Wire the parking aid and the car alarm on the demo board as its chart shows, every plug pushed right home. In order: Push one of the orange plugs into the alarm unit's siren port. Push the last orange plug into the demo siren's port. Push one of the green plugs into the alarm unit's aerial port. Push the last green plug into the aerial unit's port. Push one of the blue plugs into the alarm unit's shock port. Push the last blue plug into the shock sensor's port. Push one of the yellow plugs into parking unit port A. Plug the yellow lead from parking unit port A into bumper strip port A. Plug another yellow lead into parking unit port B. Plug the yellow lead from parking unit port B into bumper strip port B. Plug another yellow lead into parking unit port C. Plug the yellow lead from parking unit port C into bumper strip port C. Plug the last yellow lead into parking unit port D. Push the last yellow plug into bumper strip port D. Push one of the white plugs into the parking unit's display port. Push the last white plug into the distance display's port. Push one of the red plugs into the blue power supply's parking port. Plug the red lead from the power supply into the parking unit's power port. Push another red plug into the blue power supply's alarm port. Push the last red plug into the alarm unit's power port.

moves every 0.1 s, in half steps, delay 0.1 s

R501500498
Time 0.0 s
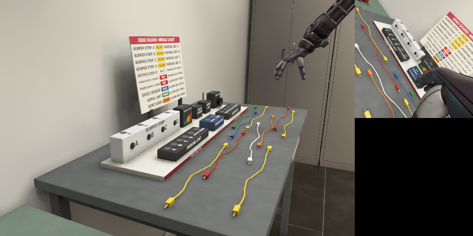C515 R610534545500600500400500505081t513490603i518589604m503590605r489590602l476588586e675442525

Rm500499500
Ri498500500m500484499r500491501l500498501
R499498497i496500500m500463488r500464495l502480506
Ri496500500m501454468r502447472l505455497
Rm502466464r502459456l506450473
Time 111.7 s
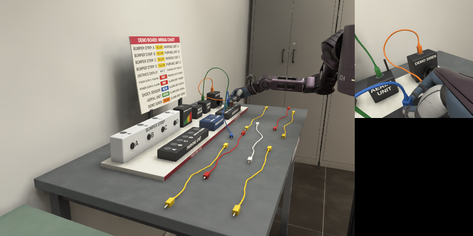C515 R566575630428564475468501595003t513527604i513548605m506537552r491535547l482535543e669548596

hold
hold
hold
hold
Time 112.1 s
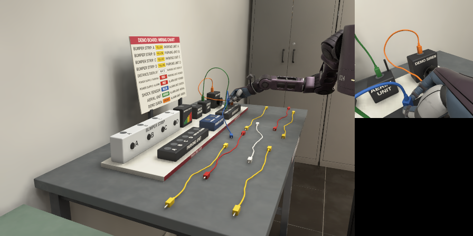C515 R566575631428564475468501595003t513527604i513548605m506537552r491535547l482535543e669548596

hold
R499496497
R499490497
R499488497
R498488499
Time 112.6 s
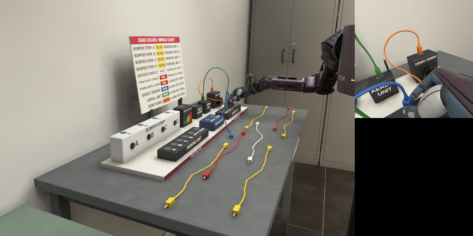C515 R566574630428564475468501595003t513527604i513548605m506537552r491535547l482535543e669547596

R498490499
hold
R499498497
hold
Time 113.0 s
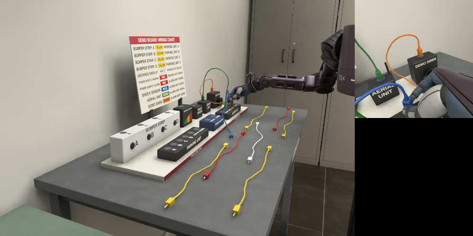C515 R566572631428564475468501595003t513527604i513548605m506538552r491535547l482535543e669547597

hold
hold
hold
hold
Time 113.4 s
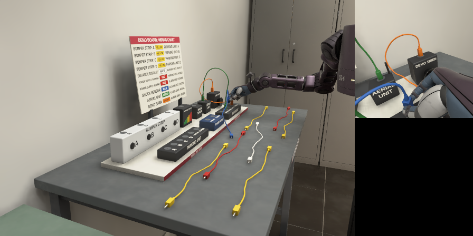C515 R566572631428564474468501595003t513527604i513548605m506538552r491535547l482535543e669547597

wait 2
R501500498
R501502496
R504504495
R504504495
R502504494
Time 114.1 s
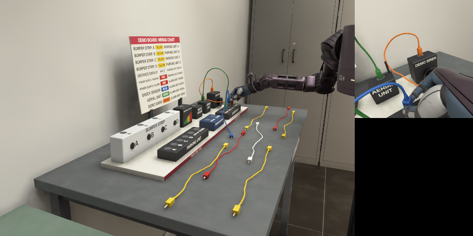C515 R566573630428564474468501595003t513527604i513548605m506538552r491535547l482535543e669547596

hold
R499504497
hold
R501504498
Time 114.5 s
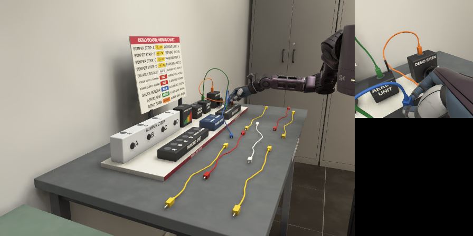C515 R566574630428564474468501595003t513527604i513548605m506538552r491535547l482535543e670547596

R501506498
R501510498
R499510497
R499508497
